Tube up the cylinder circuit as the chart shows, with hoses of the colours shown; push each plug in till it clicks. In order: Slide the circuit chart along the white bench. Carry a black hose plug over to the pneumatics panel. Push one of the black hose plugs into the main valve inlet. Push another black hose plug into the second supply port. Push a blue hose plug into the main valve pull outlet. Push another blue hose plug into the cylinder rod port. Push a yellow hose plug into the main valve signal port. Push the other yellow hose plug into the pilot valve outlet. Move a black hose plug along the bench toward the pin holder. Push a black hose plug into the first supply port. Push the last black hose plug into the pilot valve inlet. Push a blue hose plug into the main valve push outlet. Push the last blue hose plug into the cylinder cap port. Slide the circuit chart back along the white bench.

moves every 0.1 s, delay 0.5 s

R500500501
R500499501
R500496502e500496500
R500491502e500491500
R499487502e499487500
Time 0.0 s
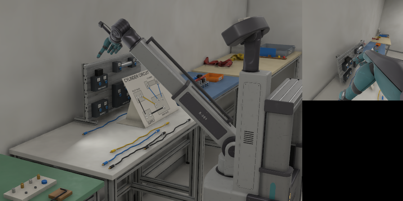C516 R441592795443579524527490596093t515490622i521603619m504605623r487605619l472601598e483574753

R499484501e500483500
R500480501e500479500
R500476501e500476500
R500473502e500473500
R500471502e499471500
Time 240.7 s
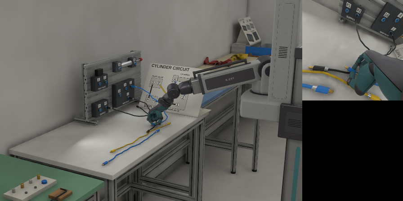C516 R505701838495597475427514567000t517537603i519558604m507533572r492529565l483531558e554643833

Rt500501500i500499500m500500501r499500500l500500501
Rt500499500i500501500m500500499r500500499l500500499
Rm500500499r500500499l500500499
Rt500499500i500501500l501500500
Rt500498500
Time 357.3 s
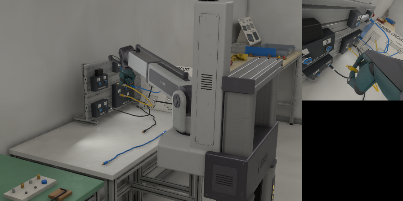C516 R459649850474596490529518594000t518539602i519558603m507533570r492528564l483531556e479599805

hold
R500501501
hold
hold
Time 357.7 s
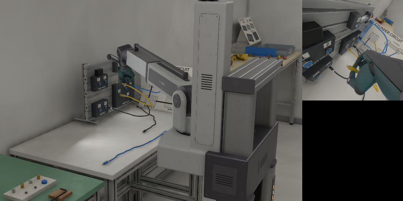C516 R459648850475596491530517594000t518539602i519558604m507533570r492528564l483531556e477598805

hold
hold
hold
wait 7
Rt503514492i503484488
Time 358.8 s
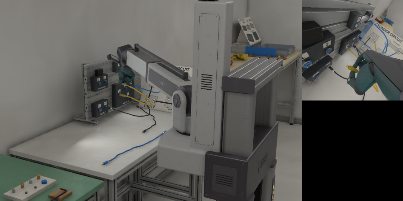C516 R459648850475596491530517594000t518539602i519558604m507533570r492528564l483531556e477598806

hold
hold
hold
hold
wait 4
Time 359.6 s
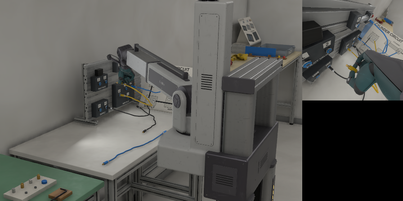C516 R459648850475596491530517594000t519539603i519558603m507533570r492528564l483531556e477598806

R494500502499504499500
R488500504499507499500
R484500506499509498500
R483501507499510497500
R484500507499509498500
R486500506499508498500
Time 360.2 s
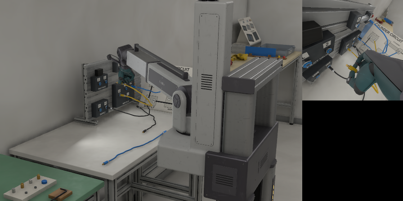C516 R459648850475596491530517594000t519539603i519558603m507533570r492528564l483531556e477598806

R487500505499507498500
R488500505500505499500
R489500504500503499500
R490500504
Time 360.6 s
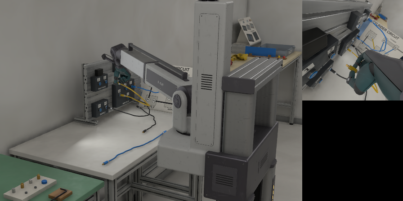C516 R453648853477597492543518589000t519539603i519558603m507533570r492528564l483531556e468598809

R493500503
hold
hold
hold
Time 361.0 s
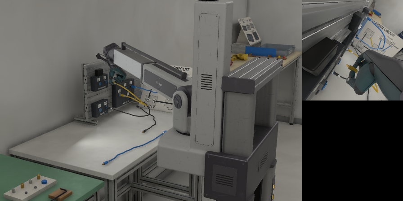C516 R448648855478597493552517584000t519539603i519558603m507533570r492528564l483531556e460598812

hold
Rt502514493
hold
hold
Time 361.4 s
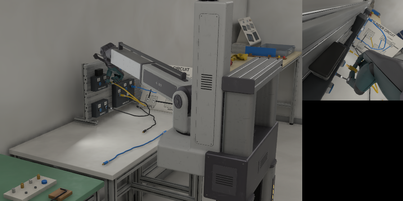C516 R445649856479597493553517583000t519539603i519558603m507533570r492528564l483531556e457598813

hold
hold
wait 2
R498500500
R497501500
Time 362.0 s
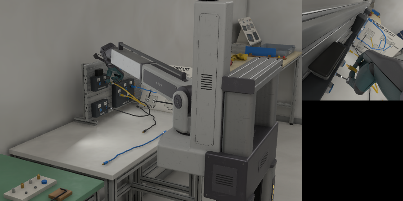C516 R445648856479597493553517583000t519539603i519558603m507533570r492528564l483531556e457598813

R497501500
R498500501
R498500501
R498500501
R498500501
R498499501
R498500501
